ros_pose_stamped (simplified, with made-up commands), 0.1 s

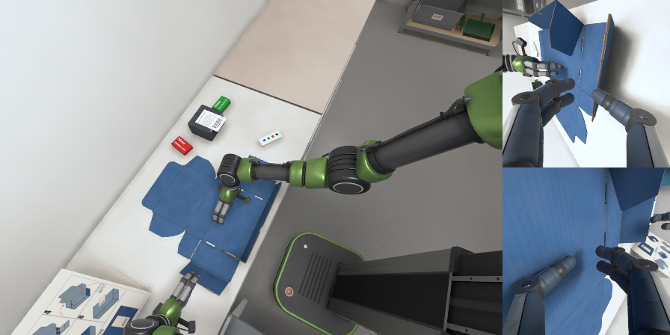R 539 14 33, 0 76 -66, -2 65 76, 27, tips 0 -23 145, 12 21 147, -12 21 147. L 513 239 84, 0 -78 -63, 1 63 -78, 22, tips 0 16 143, 12 -23 146, -12 -23 146. Base. Camera 323 132 903, 21 -37 -91, -90 -43 -4
right_pose: {position: {x: 0.5391, y: 0.0144, z: 0.0331}, orientation: {x: -0.010, y: 0.910, z: 0.415, w: 0.004}}
right_gripper: {position: 0.0270}
right_thumb: {thumb_x: 0.0000, thumb_y: -0.0231, thumb_z: 0.1455}
right_index: {index_x: 0.0115, index_y: 0.0211, index_z: 0.1465}
right_middle: {middle_x: -0.0115, middle_y: 0.0211, middle_z: 0.1465}
left_pose: {position: {x: 0.5125, y: 0.2388, z: 0.0840}, orientation: {x: 0.004, y: 0.902, z: -0.431, w: 0.000}}
left_gripper: {position: 0.0222}
left_thumb: {thumb_x: 0.0000, thumb_y: 0.0159, thumb_z: 0.1427}
left_index: {index_x: 0.0115, index_y: -0.0234, index_z: 0.1464}
left_middle: {middle_x: -0.0115, middle_y: -0.0234, middle_z: 0.1464}
base: {forward: 0.0000, left: 0.0000, turn_left: 0.000}

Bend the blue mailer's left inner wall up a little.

right_pose: {position: {x: 0.5332, y: 0.0174, z: 0.0207}, orientation: {x: -0.007, y: 0.907, z: 0.422, w: -0.004}}
right_gripper: {position: 0.0571}
right_thumb: {thumb_x: 0.0000, thumb_y: -0.0530, thumb_z: 0.1474}
right_index: {index_x: 0.0115, index_y: 0.0214, index_z: 0.1466}
right_middle: {middle_x: -0.0115, middle_y: 0.0214, middle_z: 0.1466}
left_pose: {position: {x: 0.5129, y: 0.2134, z: 0.0930}, orientation: {x: 0.005, y: 0.899, z: -0.438, w: -0.003}}
left_gripper: {position: 0.0234}
left_thumb: {thumb_x: 0.0000, thumb_y: 0.0163, thumb_z: 0.1435}
left_index: {index_x: 0.0115, index_y: -0.0242, index_z: 0.1466}
left_middle: {middle_x: -0.0115, middle_y: -0.0242, middle_z: 0.1466}
base: {forward: 0.0000, left: -0.0001, turn_left: 0.000}
